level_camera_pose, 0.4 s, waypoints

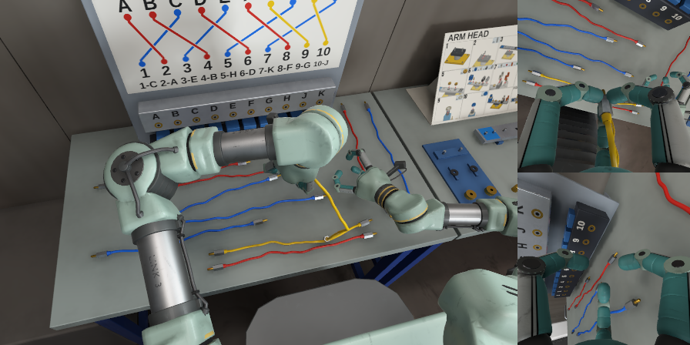R 270 747 544, -41 37 83, 2 92 -40, 42, tips 0 -29 133, 25 14 133, -25 15 133. L 87 591 410, -4 93 37, 43 -32 85, 9, tips 0 13 131, 11 -3 131, -11 -6 132. Base. Camera 1698, 3 82 57, 100 -3 0
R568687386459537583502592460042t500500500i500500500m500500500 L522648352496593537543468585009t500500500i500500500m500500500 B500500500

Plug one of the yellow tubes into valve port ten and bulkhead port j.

R574679374452567557517571431042 L511643344498599512533490594000t500493496i490503494m511506493
